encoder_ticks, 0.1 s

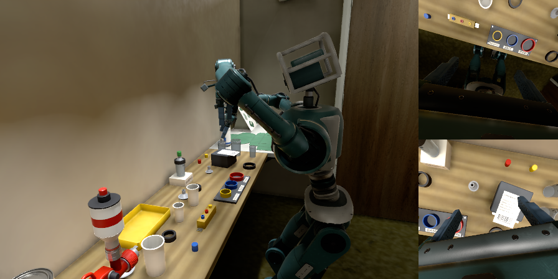R joints 114 70 -101 114 88 -79 24, 473 -313 225, 38 5 -92, 33 -94 9, 110. L joints 138 26 -98 99 -46 98 -107, 346 68 386, 0 0 -100, 0 -100 0, 110. Torso joints 396. Base. Camera 66 1090 606, 32 -91 -28, -95 -32 -5
3342,2846,900,3344,3053,1150,2323,110,3616,2343,939,3170,1530,3157,829,110,396,0,0,2048

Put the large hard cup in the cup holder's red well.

3315,2857,933,3329,3104,1044,2390,110,3616,2343,938,3172,1529,3156,829,110,397,0,0,2048
